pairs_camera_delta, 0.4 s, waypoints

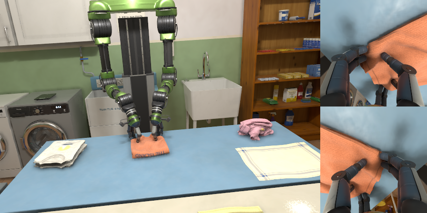R -145 192 1339, 6 95 30, -61 -20 77, 30, tips 0 -24 145, 12 22 147, -12 24 147. L -15 180 1352, 5 95 30, -35 30 -89, 30, tips 0 25 145, 12 -22 147, -12 -23 147. Base. Camera 1458, -6 -95 -31

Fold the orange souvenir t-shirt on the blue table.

R: position x=+3 y=+5 z=-2 rotation rx=+0.5 ry=-0.1 rz=+0.3 grip=-13 thumb thumb_x=+0 thumb_y=+7 thumb_z=+0 index index_x=+0 index_y=-8 index_z=+0 middle middle_x=+0 middle_y=-8 middle_z=+0 | L: position x=-2 y=+4 z=-4 rotation rx=+0.3 ry=+0.0 rz=-0.1 grip=-12 thumb thumb_x=+0 thumb_y=-6 thumb_z=+1 index index_x=+0 index_y=+7 index_z=+0 middle middle_x=+0 middle_y=+6 middle_z=+0 | base forward=+0 left=+0 turn_left=+0.0
